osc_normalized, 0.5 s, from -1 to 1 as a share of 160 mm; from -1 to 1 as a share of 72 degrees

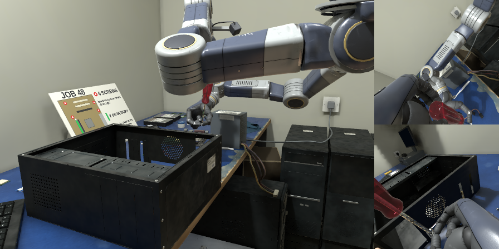R 538 -39 159, -59 58 -56, 74 67 -9, 0, tips 18 38 107, 19 53 108, 7 45 64, -10 42 57, -22 41 52. L 501 -23 339, 23 -12 -97, -11 98 -14, 23, tips 15 -28 125, 20 -68 126, 4 -63 125, -13 -59 121, -28 -61 109. Base. Camera 33 822 411, 53 -81 -24, -84 -55 -2

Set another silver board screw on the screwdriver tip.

[0.000, 0.000, 0.000, 0.000, 0.000, 0.000, 0.83, 0.000, -0.039, 0.000, -0.006, 0.055, 0.000, 0.000, -0.007, 0.056, 0.001, -0.014, 0.040, -0.002, -0.004, 0.027, 0.000, 0.000, 0.000, 0.000, 0.000, 0.000, 0.85, 0.000, 0.000, 0.000, 0.000, 0.000, 0.000, 0.000, 0.000, 0.000, 0.000, 0.000, 0.000, 0.000, 0.000, 0.000, 0.000, 0.000, 0.000]
